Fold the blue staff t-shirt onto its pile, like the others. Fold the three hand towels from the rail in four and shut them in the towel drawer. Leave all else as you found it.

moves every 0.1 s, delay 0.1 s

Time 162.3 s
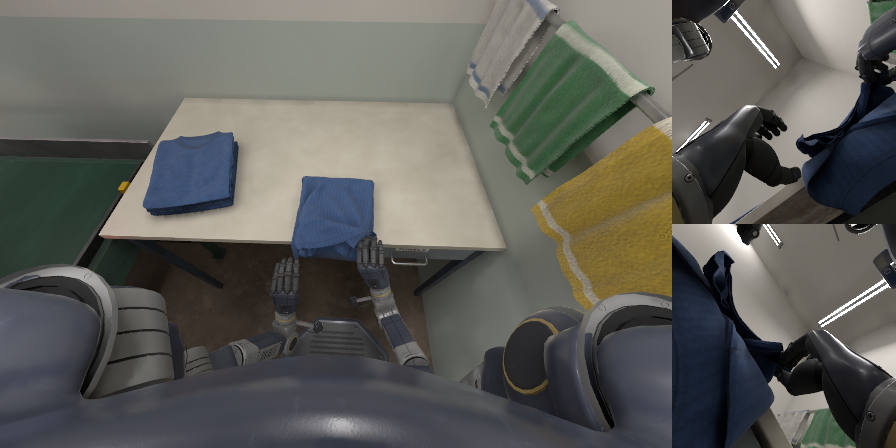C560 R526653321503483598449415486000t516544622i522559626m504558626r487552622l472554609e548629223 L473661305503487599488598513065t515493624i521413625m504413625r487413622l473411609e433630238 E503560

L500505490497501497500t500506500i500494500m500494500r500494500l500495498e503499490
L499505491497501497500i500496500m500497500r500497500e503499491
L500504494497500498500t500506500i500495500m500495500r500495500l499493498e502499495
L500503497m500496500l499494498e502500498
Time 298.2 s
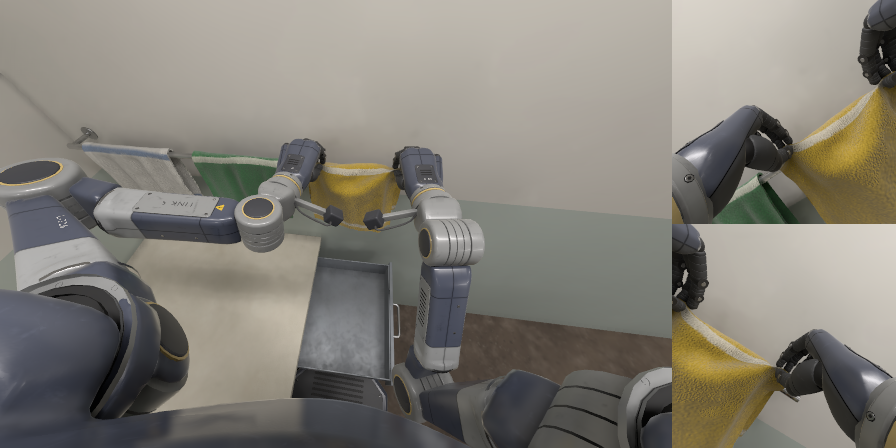C554 R538587347498571570499430571001t517543622i521560625m504558624r488555622l473557609e544632248 L493587353519571568483571431000t517458623i521443626m505444625r487450622l472448609e401562304 E509554

hold
hold
hold
hold
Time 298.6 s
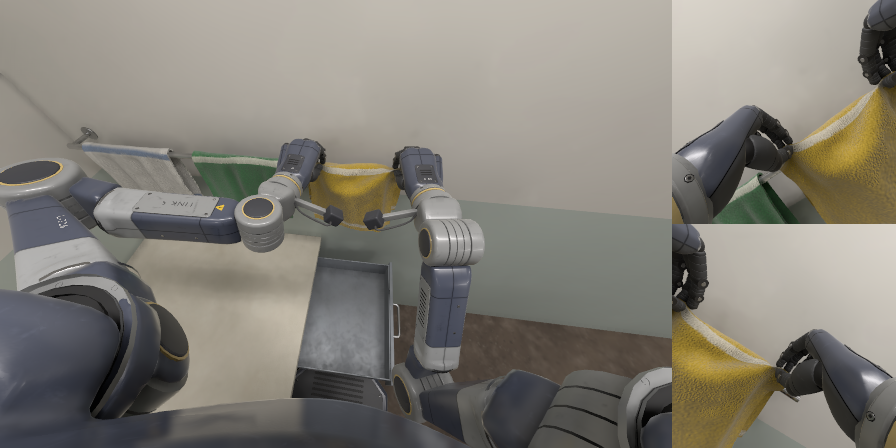C554 R538587347498571570499430571001t517543622i521560625m504558624r488555622l473557609e544632248 L493587353519571568483571431000t517458623i521443626m505444625r487450622l472448609e401562304 E509554

R500499498
R500498498t501519491i499486495m500495498 L500498498t501478490i498516494m500508497
R501495497t502521490i499485494 L500496497t502477489i498517493m500508496
R501492495499500500500i499484494m500495498 L500492496499500500500i499517493
R500489494498500501500m500494498l500499500 L500489494498500500500t503476488m500508496
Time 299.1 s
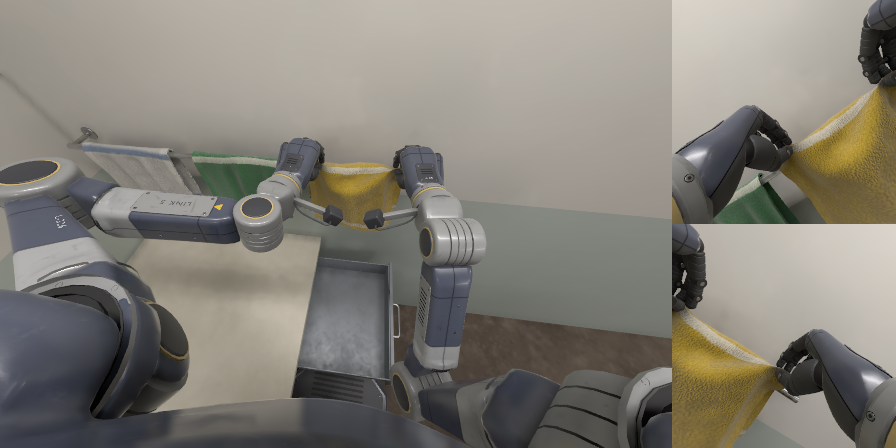C554 R538585347498572570499430572000t516544622i520560625m504558624r488555622l473557609e543632250 L493585352519571568483570431000t516457623i520443626m504444625r487450622l472448609e400562304 E509554

R500486493497500501500t502521490 L499485493497500501500
R501483492496500500500i500483494r500499500 L499482492496500501500r500501500
R501481491495500500500l500499500 L499481491496500501500i499518493e500481498
R500481491496500501500t502522489 L499481491496500501500e499480497
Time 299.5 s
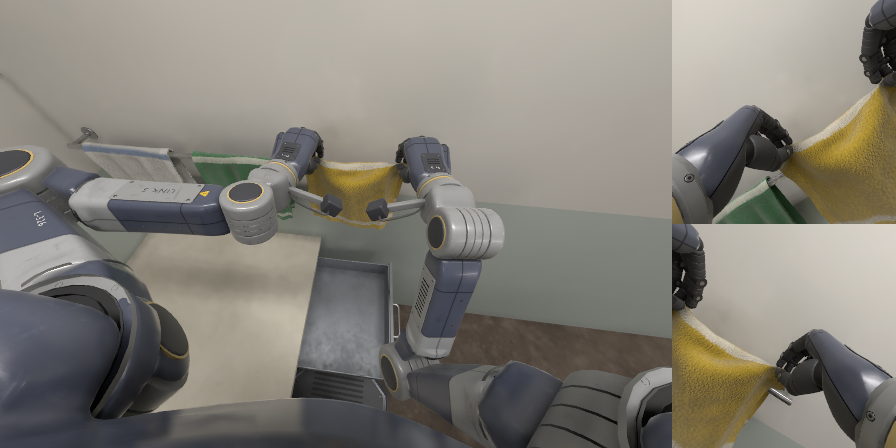C554 R538578344498576565500435576000t517543622i521560626m504557624r488554622l473556609e536627260 L492578349518575563482566427000t517457623i521443626m503445625r487450622l472448609e400555303 E509554

R500481491496500501500m501494498 L499481491496500500500l500501500e499483496
R501481491496500500500 L499481491496500500500
R501481491496500500500 L499481491496500501500
R500481491496500500500t502523489i499483493m500494497r500499500l500499500 L500481492496500501500e501495500
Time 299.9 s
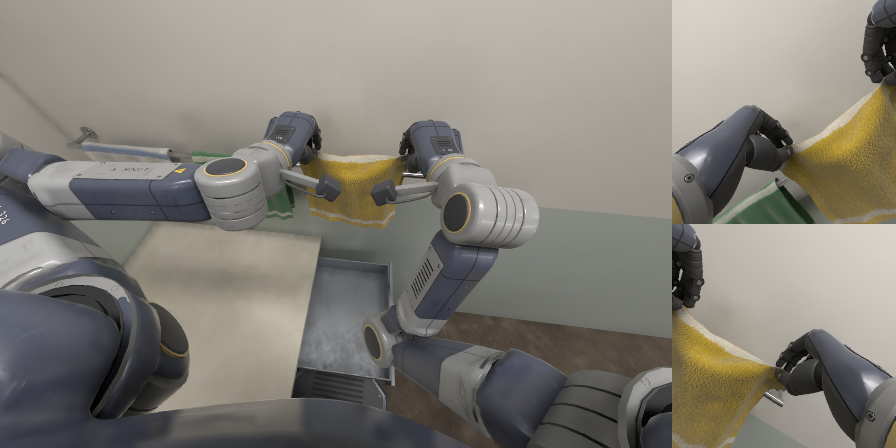C554 R538570340497579561500439579000t517543622i521559626m505557625r488554622l473556609e529619271 L491570346517579558482561423000t517457623i521443626m503445625r487451622l472449609e399548301 E509554

R500481491496500501500 L500481492497500500500e503505503
R500482492497500501500 L500482491497500500500e503502503
R500482492497500500500 L500482491497500501500m501508497e505501505
R501481491497500500500 L500481491498500501500e506504507
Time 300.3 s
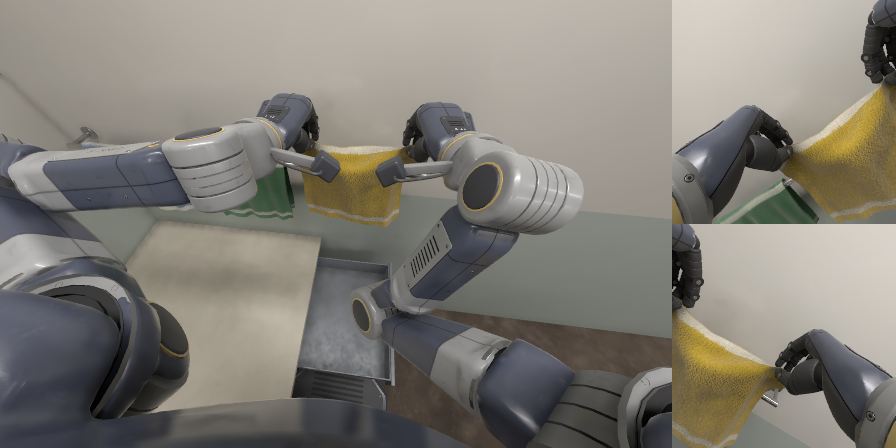C554 R538563337496582557501443582000t517544622i523559626m504557625r488553622l473555609e523608281 L491562342517582554481557420000t517458623i521444626m503446625r487451622l472449609e400549303 E509554

R501481491497500500500e488474517 L500481491498500500500t502475488e506501505
R500481491498500501500e483473511 L500482491497500500500i499518492r500501500e506499506
R499481491498500501500e480471508 L500482491497500500500e507497506
R500482491497500500500e480470506 L500481491498500501500m501508496l500501500e510498508
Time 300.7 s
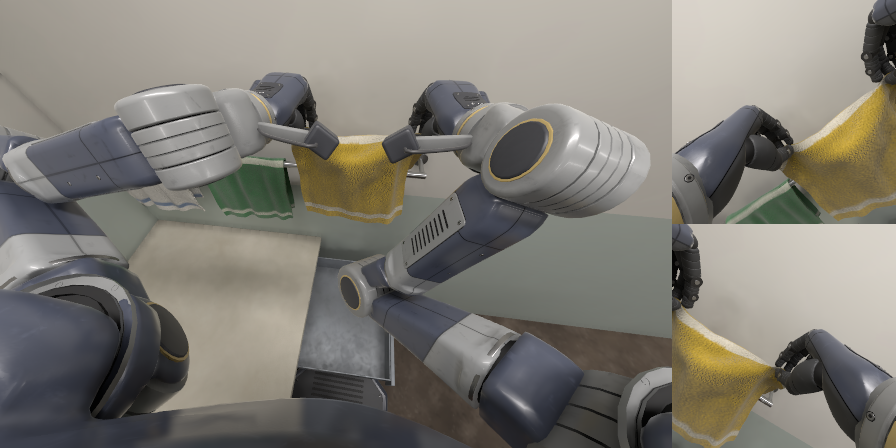C554 R537554333496584553501447585000t517544622i523559626m504557625r488553622l473555609e516596287 L490554339517584551481553418000t519457623i524444626m504448625r487451622l472449609e403548305 E509554

R500482491497500500500e481469504 L500481491498500501500t500475488e512500511
R500481491497500500500e483470502 L500481492497500500500e511498508
R501482491497500500500e485470501 L500482492497500500500e512497508
R501482491498500500500e483471497 L500482491497500501500e515498511
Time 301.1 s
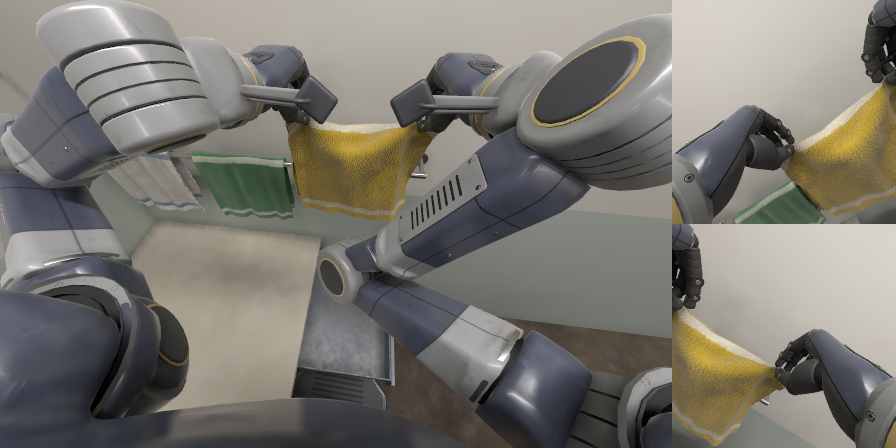C554 R537547330496587549501451587000t517544622i523559625m504557624r488553622l473555609e508582288 L490547336516587547481550415000t519457623i525444626m504449624r487451622l472450609e408547309 E509554

R500485493498500501500e484474494 L501485492e514498510
R500488494e488480494 L501488494499499500500t500475487e511498507
R501491495499500500500e491485495 L501492496499499500500
R501494497e494490496 L501494496
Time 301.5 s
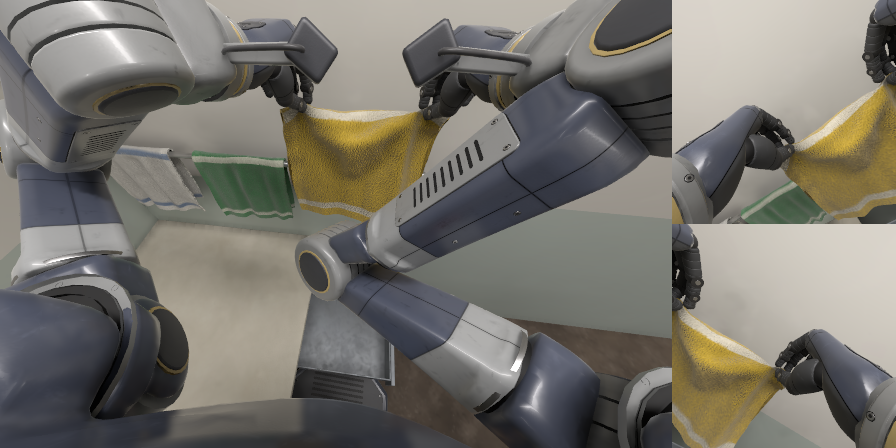C554 R536541328495588547501453588000t517544622i523559625m504557624r488553622l473555609e503572285 L490541333516588545481548414000t519457623i525444626m504449624r487451622l472450609e413546313 E509554

Re496497497
hold
hold
hold
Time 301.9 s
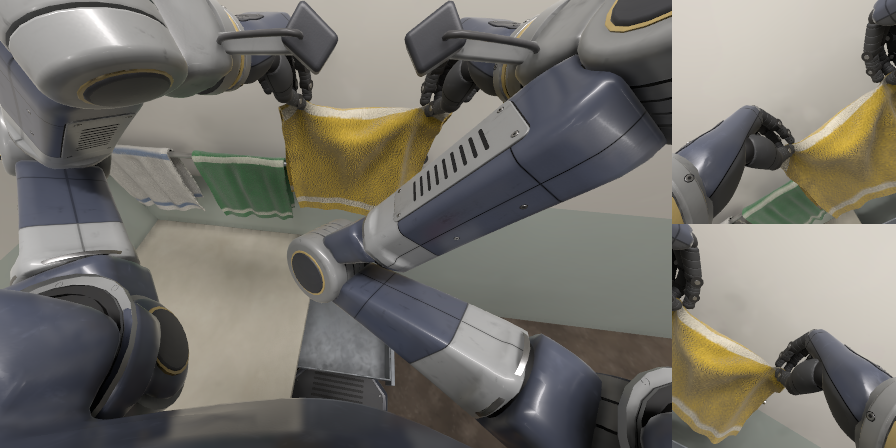C554 R536541328495588547502453588000t517544622i523559625m504557624r488553622l473555609e502571284 L489541333516588545481547414000t519457623i525444626m504449624r487451622l472450609e413545313 E509554

hold
hold
hold
hold
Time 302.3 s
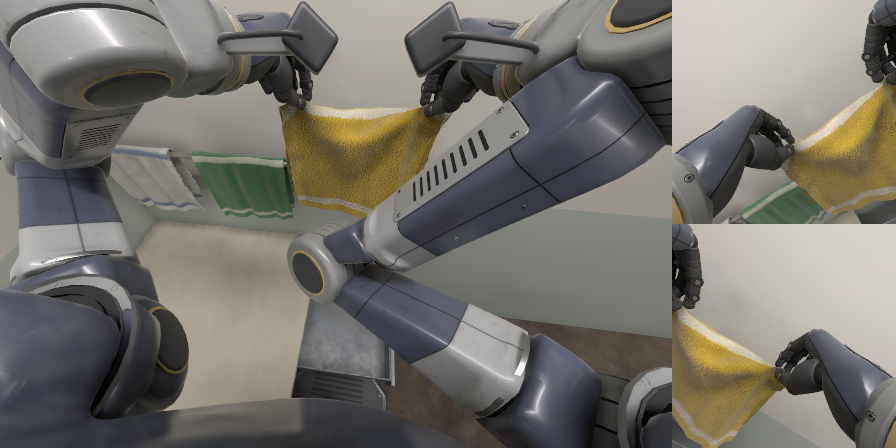C554 R536541328495588547502453588000t517544622i523559625m504557624r488553622l473555609e502571284 L489541333516588545481547414000t519457623i525444626m504449624r487451622l472450609e413545313 E509554

hold
hold
hold
hold
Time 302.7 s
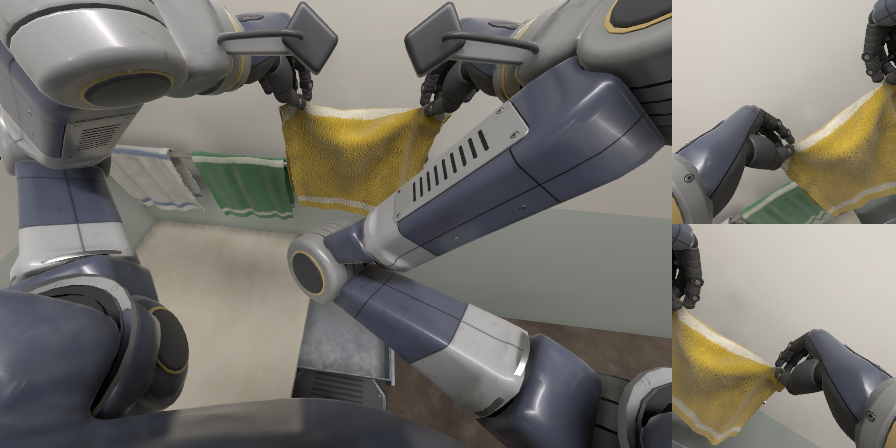C554 R536541328495588547502453588000t517544622i523559625m504557624r488553622l473555609e502571284 L489541333516588545481547414000t519457623i525444626m504449624r487451622l472450609e413545313 E509554

hold
hold
hold
hold
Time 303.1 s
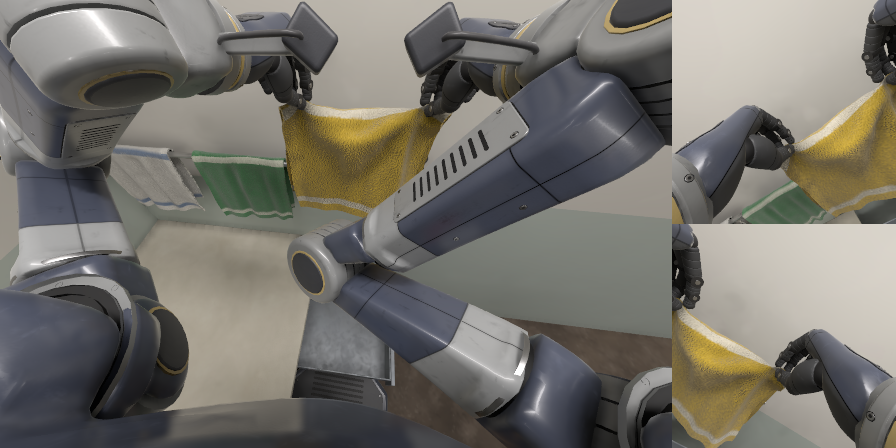C554 R536541328495588547502453588000t517544622i523559625m504557624r488553622l473555609e502571284 L489541333516588545481547414000t519457623i525444626m504449624r487451622l472450609e413545313 E509554

hold
hold
hold
hold
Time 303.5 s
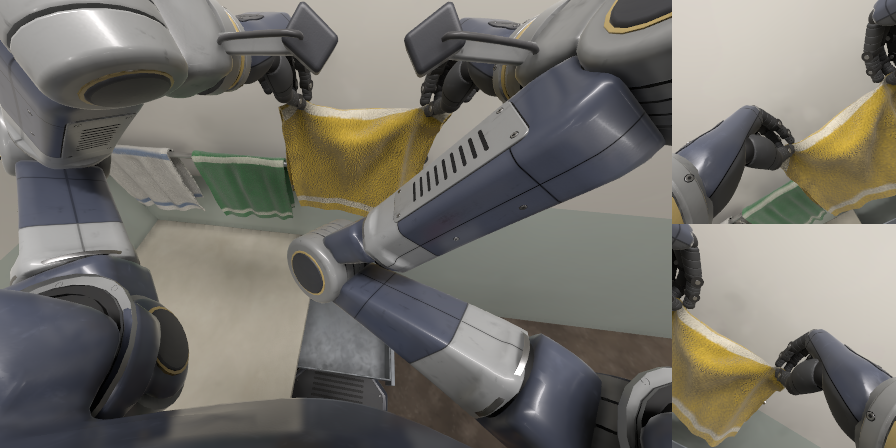C554 R536541328495588547502453588000t517544622i523559625m504557624r488553622l473555609e502571284 L489541333516588545481547414000t519457623i525444626m504449624r487451622l472450609e413545313 E509554

hold
hold
hold
hold
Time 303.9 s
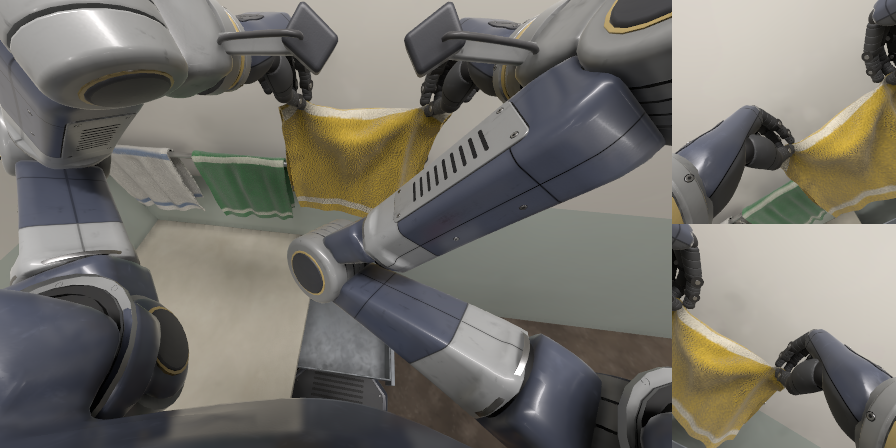C554 R536541328495588547502453588000t517544622i523559625m504557624r488553622l473555609e502571284 L489541333516588545481547414000t519457623i525444626m504449624r487451622l472450609e413545313 E509554

hold
hold
hold
hold
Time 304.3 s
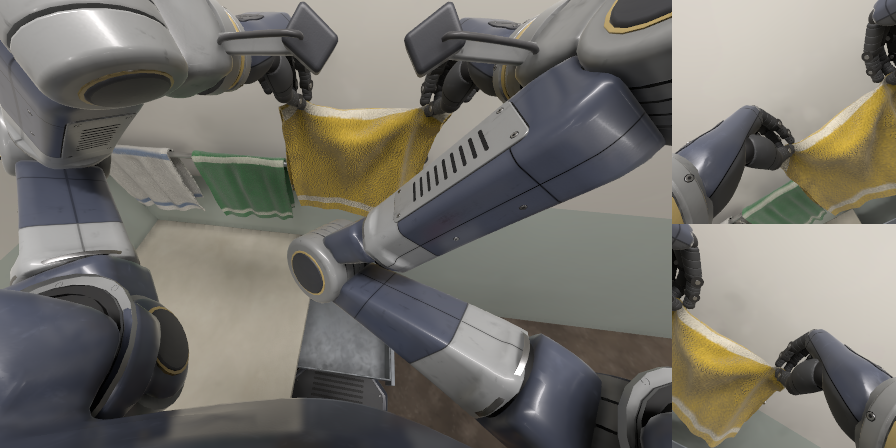C554 R536541328495588547502453588000t517544622i523559625m504557624r488553622l473555609e502571284 L489541333516588545481547414000t519457623i525444626m504449624r487451622l472450609e413545313 E509554

hold
hold
hold
hold
hold
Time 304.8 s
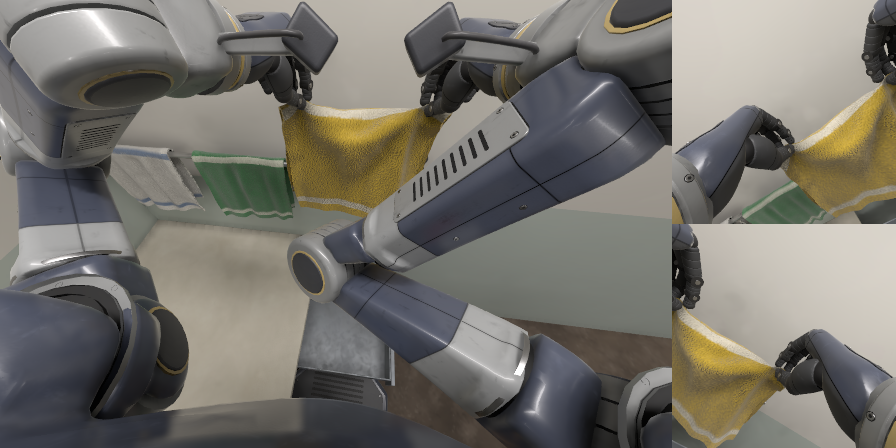C554 R536541328495588547502453588000t517544622i523559625m504557624r488553622l473555609e502571284 L489541333516588545481547414000t519457623i525444626m504449624r487451622l472450609e413545313 E509554

Le504504503
Le512511509
Le517515512
Le513512509
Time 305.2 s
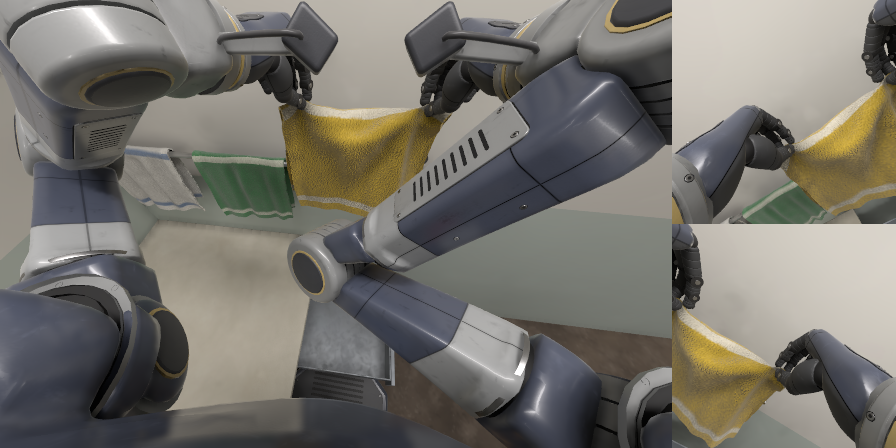C554 R536541328495588547501453588000t517544622i523559625m504557624r488553622l473555609e502571284 L489541333516588545481547414000t519457623i525444626m504449624r487451622l472450609e417549316 E509554

hold
hold
hold
B500500501
